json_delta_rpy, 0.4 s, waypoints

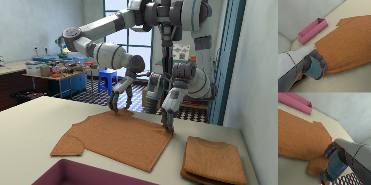R 460 -30 858, -1 0 -100, 94 -35 0, 56, tips 21 20 153, 30 97 155, 6 96 155. L 505 263 857, -10 -1 -100, -99 -8 10, 0, tips 20 -59 149, 30 -67 154, 6 -64 152. Base. Camera 1207 520 1245, -82 -49 -31, -52 85 3

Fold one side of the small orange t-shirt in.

{"right": {"position": {"x": -1.4, "y": 0.2, "z": -9.7}, "rotation": {"roll": 0.0, "pitch": -0.4, "yaw": 0.0}, "thumb": {"thumb_x": 0.0, "thumb_y": 0.3, "thumb_z": 0.0}, "index": {"index_x": 0.0, "index_y": 0.1, "index_z": 0.0}, "middle": {"middle_x": 0.0, "middle_y": 0.1, "middle_z": 0.0}}, "left": {"position": {"x": -0.2, "y": -0.1, "z": -0.3}, "thumb": {"thumb_x": 5.9, "thumb_y": -22.4, "thumb_z": -12.0}, "index": {"index_x": -1.4, "index_y": 21.2, "index_z": -10.1}, "middle": {"middle_x": 0.8, "middle_y": 5.7, "middle_z": -3.0}}, "base": {"forward": -0.1, "left": 0.0, "turn_left": 0.0}}
